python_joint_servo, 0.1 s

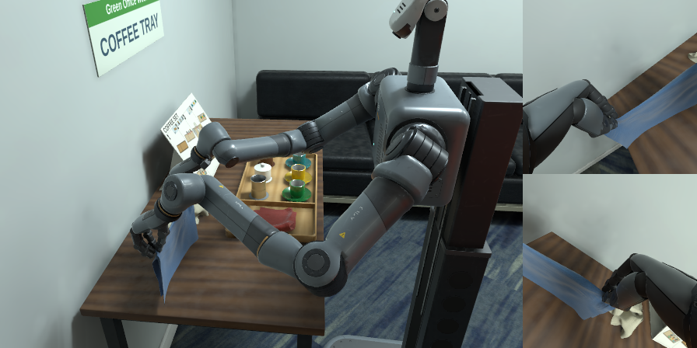R joints 47 16 -43 82 17 -79 54, 675 -7 187, 0 4 -100, 100 -1 0, 0, tips 17 38 124, 24 51 125, 6 51 125, -13 48 121. L joints 35 43 -32 95 34 -70 40, 674 226 187, 0 -4 -100, -100 0 0, 0, tips 16 -38 123, 24 -52 125, 6 -51 124, -13 -48 121. Torso joints 726. Base. Camera 260 1018 868, 15 -86 -49, -99 -16 -2
right.servo_j([0.828, 0.287, -0.752, 1.431, 0.299, -1.374, 0.940])
right.gripper.move(0.000)
right.move_thumb(0.017, 0.038, 0.124)
right.move_index(0.024, 0.051, 0.125)
right.move_middle(0.006, 0.051, 0.125)
right.move_ring(-0.013, 0.048, 0.121)
left.servo_j([0.611, 0.751, -0.558, 1.658, 0.598, -1.230, 0.696])
left.gripper.move(0.000)
left.move_thumb(0.016, -0.038, 0.123)
left.move_index(0.024, -0.052, 0.125)
left.move_middle(0.006, -0.051, 0.124)
left.move_ring(-0.013, -0.048, 0.121)
torso.move(0.726)
base.move(0.000, 0.000, 0.000)

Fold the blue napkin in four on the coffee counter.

right.servo_j([0.769, 0.308, -0.753, 1.549, 0.274, -1.428, 0.953])
right.move_thumb(0.018, 0.049, 0.120)
right.move_index(0.023, 0.044, 0.122)
right.move_middle(0.006, 0.049, 0.123)
right.move_ring(-0.012, 0.048, 0.121)
left.servo_j([0.537, 0.785, -0.535, 1.775, 0.579, -1.267, 0.737])
left.move_thumb(0.017, -0.049, 0.120)
left.move_index(0.023, -0.044, 0.122)
left.move_middle(0.006, -0.050, 0.123)
left.move_ring(-0.012, -0.048, 0.121)
